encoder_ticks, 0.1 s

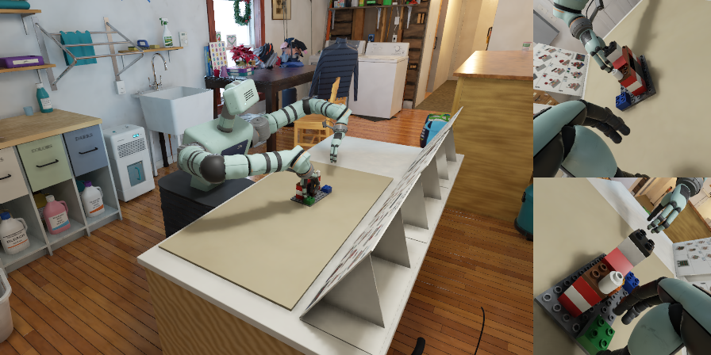R joints 115 59 -82 96 135 -60 -13, 571 -38 861, 1 1 -100, 10 99 1, 41, tips 12 12 104, 19 66 105, 5 65 105. L joints 107 94 -76 105 150 -74 -22, 541 258 901, 0 0 -100, -31 95 0, 47, tips 13 -10 104, 20 -69 105, 5 -70 105. Torso joints 83. Base. Camera 1092 -1085 1459, -52 75 -41, 83 56 -2
3355,2725,1111,3141,3589,1360,1895,41,12,12,104,19,66,105,5,65,105,3268,3118,1188,3238,3752,1206,1803,47,13,-10,104,20,-69,105,5,-70,105,83,0,0,2048

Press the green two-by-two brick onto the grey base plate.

3392,2761,1117,3092,3686,1278,1855,45,12,9,104,20,70,105,5,70,105,3272,3120,1189,3238,3754,1202,1806,48,13,-9,104,20,-69,105,5,-70,105,81,0,0,2048
